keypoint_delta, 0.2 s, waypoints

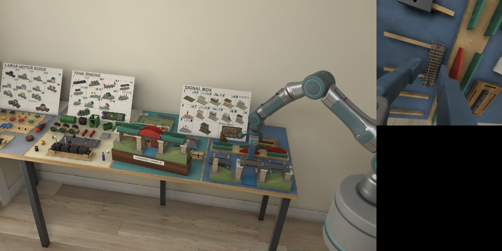R 399 1061 1491, 2 99 10, 17 -11 98, 38. Base. Camera 1102, 3 52 86, 100 -5 0

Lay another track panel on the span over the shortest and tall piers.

R501513502 B500500500
